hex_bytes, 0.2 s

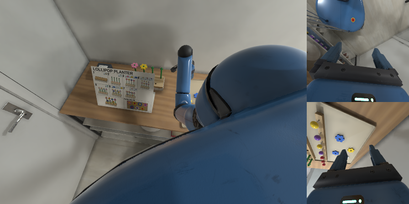R 239 630 587, 31 93 19, -50 -1 86, 67. L -238 750 -103, 0 100 0, -82 0 -58, 94. Base. Camera 824, 0 87 50, 100 0 0

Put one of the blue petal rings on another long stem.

6D06449548EB7F1A46484800800800800800800000800800800
